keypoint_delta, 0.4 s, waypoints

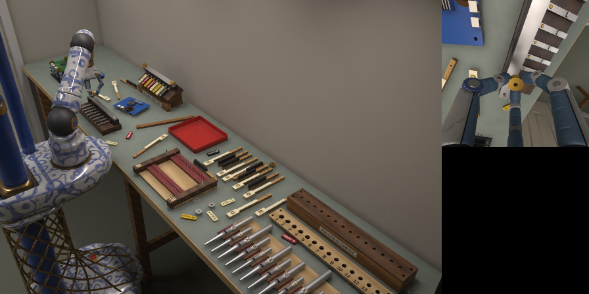R -658 1043 2006, 0 100 -2, -89 0 -45, 20, tips 0 -17 146, 16 9 146, -16 9 146. Base. Camera 1153, -1 57 82, 100 2 0

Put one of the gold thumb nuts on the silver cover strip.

R467507548483499500513499507t500508497i489493494m510494495 B500500500
